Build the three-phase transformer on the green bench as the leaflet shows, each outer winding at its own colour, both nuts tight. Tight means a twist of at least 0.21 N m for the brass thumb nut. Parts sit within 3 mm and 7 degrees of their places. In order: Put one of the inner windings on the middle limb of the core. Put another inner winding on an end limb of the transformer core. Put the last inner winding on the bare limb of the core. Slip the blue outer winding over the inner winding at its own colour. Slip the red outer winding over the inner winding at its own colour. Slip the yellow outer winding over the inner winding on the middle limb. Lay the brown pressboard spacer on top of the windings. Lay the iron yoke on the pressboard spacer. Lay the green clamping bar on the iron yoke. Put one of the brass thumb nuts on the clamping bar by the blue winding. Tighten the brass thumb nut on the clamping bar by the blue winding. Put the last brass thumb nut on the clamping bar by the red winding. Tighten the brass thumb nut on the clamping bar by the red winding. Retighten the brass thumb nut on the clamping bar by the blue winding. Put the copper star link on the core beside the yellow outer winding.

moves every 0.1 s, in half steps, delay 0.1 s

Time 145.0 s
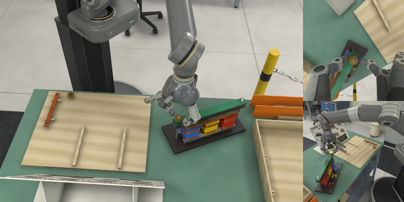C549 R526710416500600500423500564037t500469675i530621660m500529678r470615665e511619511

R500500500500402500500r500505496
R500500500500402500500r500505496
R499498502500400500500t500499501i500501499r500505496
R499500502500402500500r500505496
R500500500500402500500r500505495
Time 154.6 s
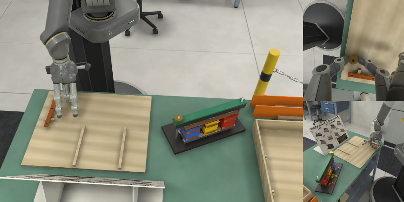C549 R419743473500600500509500400024t500475676i530625657m500522678r470625657e448588513

Rt500513495i500494505m500478491r500495504
Rt500522490i500493506m500466483r500493506
Rt500522490i500492506m500467483r500492506
Rt500523490i500492506m500466483r500492506
Ri500492506r500492506
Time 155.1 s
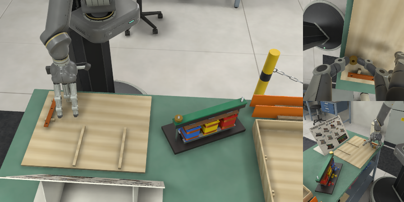C549 R419743473500600500509500400019t500477674i530615664m500520677r470615665e447588513

Ri500492505r500492505
R500498500i500492505r500492505
R500486500i500492505r500492505
R506472499i500492505r500492505
R526462495500496500500i500492504r500492505
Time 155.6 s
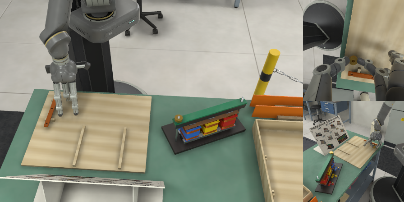C549 R419741473500600500509500400019t500477674i530605671m500520677r470605672e448587514

R553456490500490500500i500493503r500494503
R578456485500478500500i500495502
R594462481502464501500i500496502
R601468478502456501500r500498501
R603472479500452500500
